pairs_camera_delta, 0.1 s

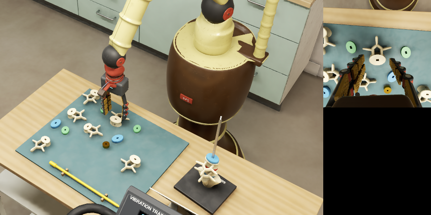R -176 17 1850, -5 69 72, 88 37 -29, 63. Base. Camera 1417, 5 -70 -72

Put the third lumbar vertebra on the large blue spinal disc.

position x=+0 y=+5 z=+3 | base forward=+0 left=+0 turn_left=+0.0
